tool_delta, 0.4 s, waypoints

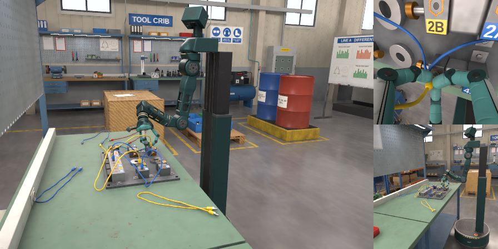R -193 501 1506, 30 91 -28, 19 23 95, 6, tips 0 -14 137, 4 2 130, -13 8 137. Base. Camera 1414, 1 24 97, 100 -2 0

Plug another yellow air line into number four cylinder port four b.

R503503505502501499494t500510494i497498500m512493492 B500500501
